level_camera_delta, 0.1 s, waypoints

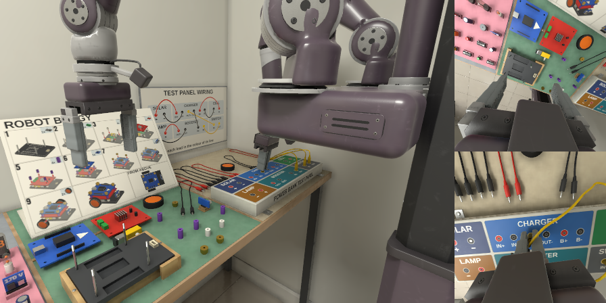R 131 296 851, -12 99 10, 59 0 81, 11. L -221 125 436, -1 100 0, 47 0 88, 94. Base. Camera 358, 0 27 96, 100 -1 0

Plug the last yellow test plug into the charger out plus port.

R500509500499500499489 L500500502500500500500 B500500500
